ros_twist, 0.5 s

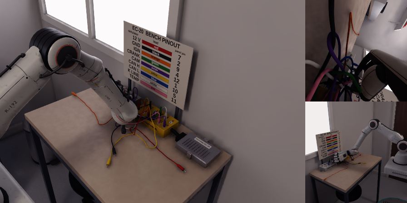R 807 203 80, 92 28 -28, -28 96 2, 0, tips 25 54 154, 26 78 157, 10 64 88, -15 62 79, -32 59 72. Base. Camera 57 -570 778, 65 51 -57, 65 -76 6

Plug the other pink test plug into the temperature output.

twist: {linear: {x: -0.001, y: 0.002, z: -0.013}, angular: {x: 0.00, y: 0.00, z: 0.00}}
gripper: {position: 0.000}
thumb: {thumb_x: 0.001, thumb_y: 0.010, thumb_z: -0.006}
index: {index_x: 0.002, index_y: -0.008, index_z: -0.006}
middle: {middle_x: 0.000, middle_y: 0.000, middle_z: 0.000}
ring: {ring_x: 0.000, ring_y: 0.000, ring_z: 0.000}
little: {little_x: 0.000, little_y: 0.000, little_z: 0.000}
cmd_vel: {linear: {x: 0.000, y: 0.000}, angular: {z: 0.000}}
